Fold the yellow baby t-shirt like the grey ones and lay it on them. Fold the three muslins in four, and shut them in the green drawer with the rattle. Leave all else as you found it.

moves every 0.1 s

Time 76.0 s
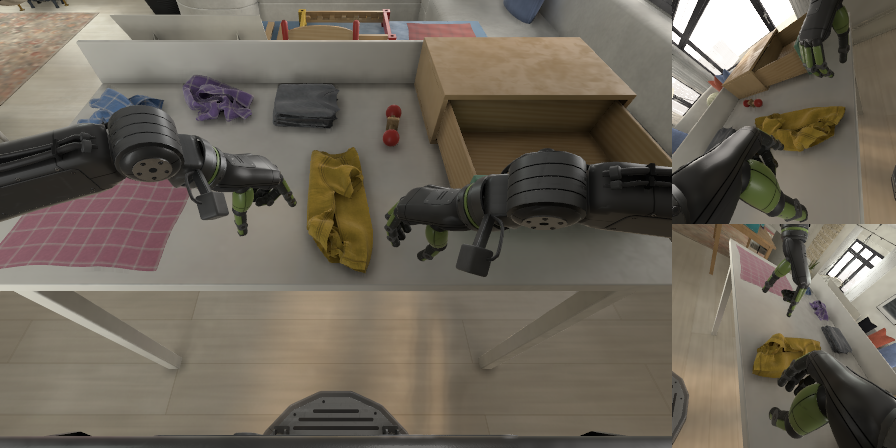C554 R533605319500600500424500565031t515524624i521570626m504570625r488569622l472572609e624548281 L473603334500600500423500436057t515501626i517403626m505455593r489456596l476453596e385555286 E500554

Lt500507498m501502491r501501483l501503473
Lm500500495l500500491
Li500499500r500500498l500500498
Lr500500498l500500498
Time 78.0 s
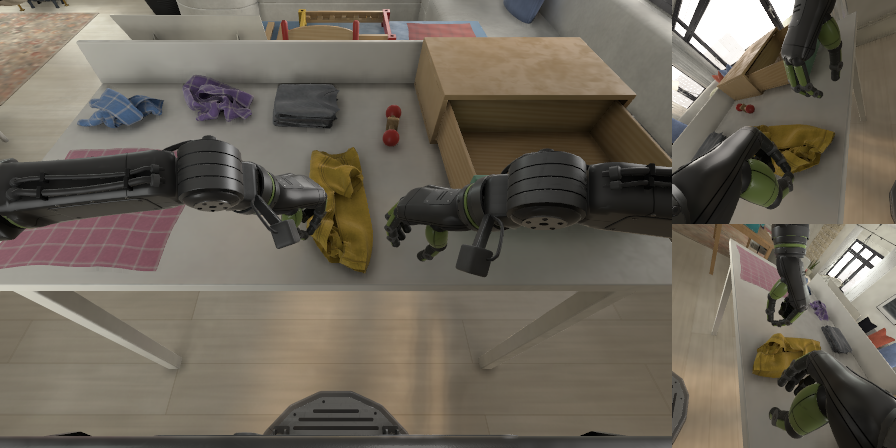C554 R533605319500600499424500565031t515524624i521570626m504570625r488569622l472572609e624548281 L490608328501600499428500430000t516463621i517445622m506456573r490460565l479461558e396559297 E500554

L509505495501499500500i498486504m500500502
L508505496500498500500m500500501l500500501
L508506496500498500500
L508507496500498500500
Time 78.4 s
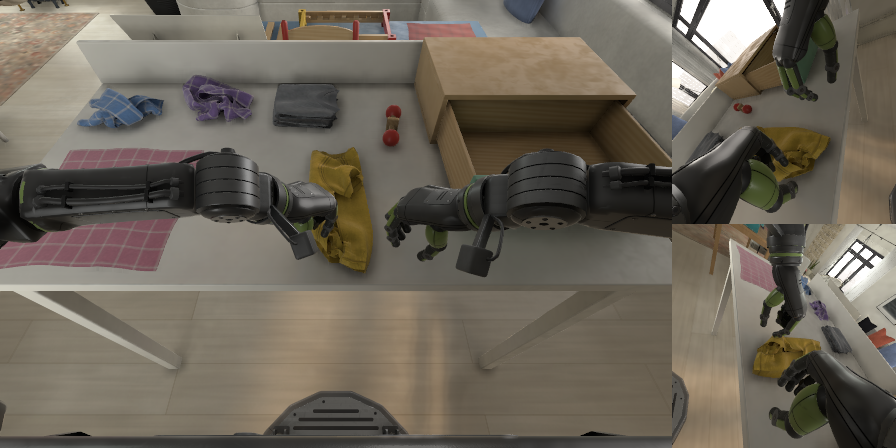C554 R533605319500600500424500565031t515524624i521570626m504570625r488569622l472572609e624548281 L494610326500600500430500429012t515473624i515435625m506456574r490460566l479461560e400562299 E500554

L507509496500498500500
L506511496500498500500
L505512496500498500500
L505511497
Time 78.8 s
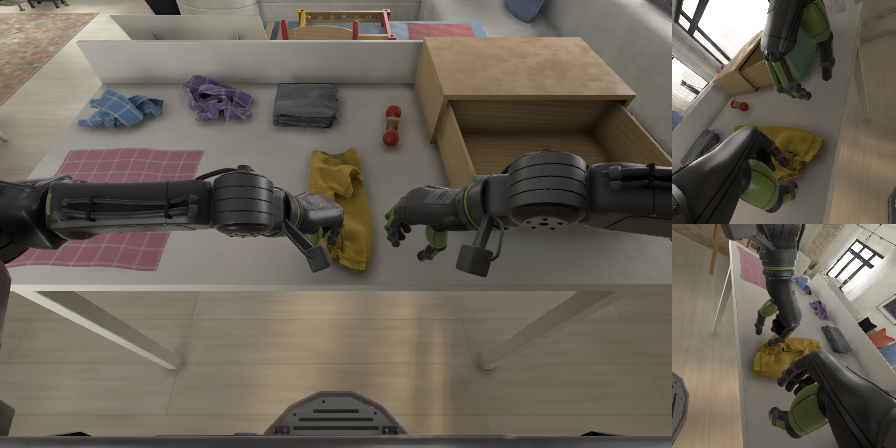C554 R533605319500600499424500565031t515524624i521570626m504570625r488569622l472572609e624548281 L497615325500600499432500427013t515473624i515434625m506456574r490460566l479461560e403566301 E500554

L504509498501499500500
L502505499501499500500
hold
hold
hold
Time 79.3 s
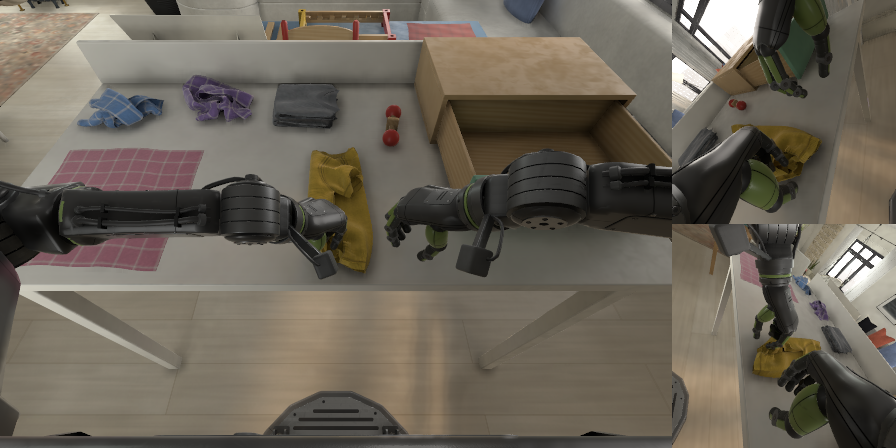C554 R533605319500600499424500565031t515524624i521570626m504570625r488569622l472572609e624548281 L498618325500600500433500426013t515473624i515434625m506456574r490460566l479461560e404568301 E500554

L499501498498500501500
L499505498496501504500
L499507498494502506500
L499507497493503507500
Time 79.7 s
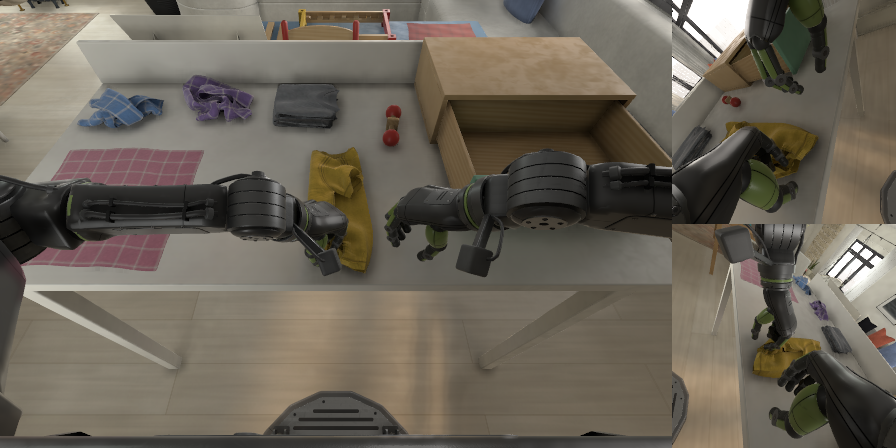C554 R533605319500600500424500565031t515524624i521570626m504570625r488569622l472572609e624548281 L498620324495600494432493427013t515473624i515434625m506456574r490460566l479461560e406567303 E500554

L499504497494503507500
L499503497494502506500
L499502497495502504500
L499502498497501502500
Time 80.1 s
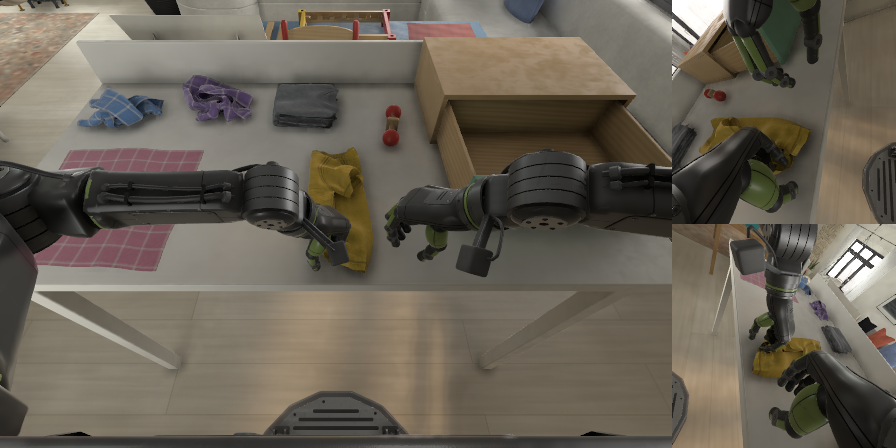C554 R533605319500600499424500565031t515524624i521570626m504570625r488569622l472572609e623548281 L497622323487598486431481430013t515473624i515434625m506456574r490460566l479461560e410566305 E500554

hold
L500501499
L500501499
L499501499
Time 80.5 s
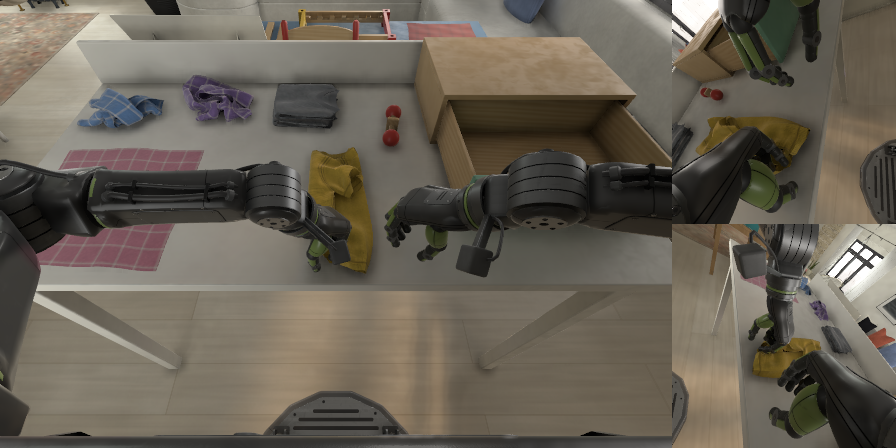C554 R533605319500600500424500565031t515524624i521570626m504570625r488569622l472572609e624548281 L497623323486598485431479431013t515473624i515435625m506456574r490460566l479461560e410566305 E500554

L499501499
Li499498501
hold
hold
L499501499
hold
Li500497500
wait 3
Li499496501
L497500498
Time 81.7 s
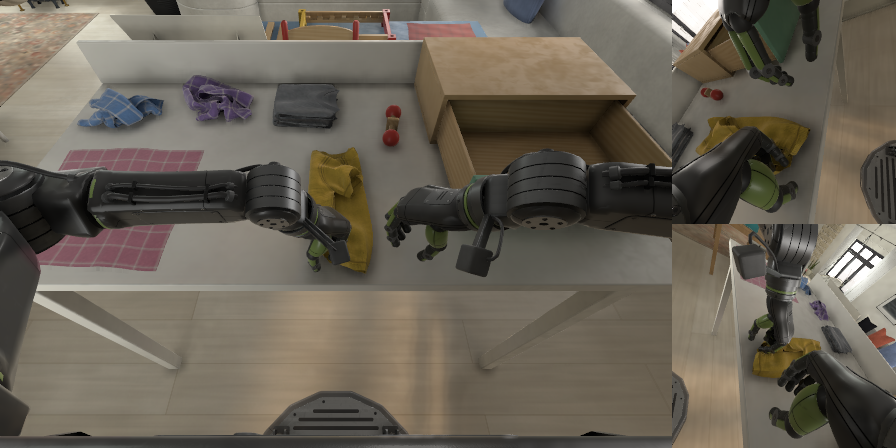C554 R533605319500600500424500565031t515524624i521570626m504570625r488569622l472572609e624548281 L497623323486598485431479431013t515473624i515434625m506456574r490460566l479461560e410566305 E500554

L496500496
L494501495500500501500
L492501494
L490501493
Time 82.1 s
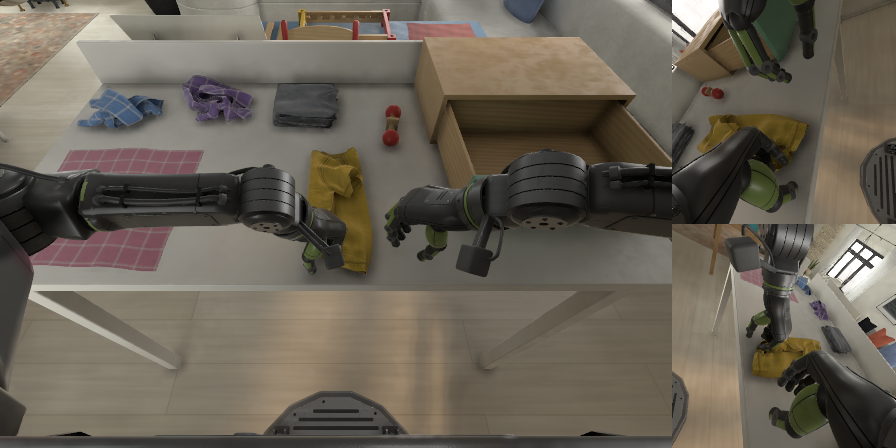C554 R533605319500600499424500565031t515524624i521570626m504570625r488569622l472572609e623548281 L495623321485598485431479431014t515473624i515432626m506456574r490460566l479461560e408566304 E500554

L490502493
L491501494i499500500
L491501493
L491501493i500501500
